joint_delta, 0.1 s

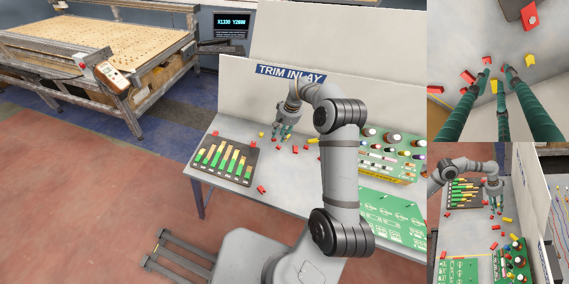R joints 25 -44 45 68 -25 74 -11, 663 70 55, 10 -4 -99, -20 98 -6, 40. Torso joints 704. Base. Camera 12 196 680, 60 23 -77, 35 -94 0

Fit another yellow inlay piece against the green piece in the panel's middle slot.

R476570540425486517484500 B500500500
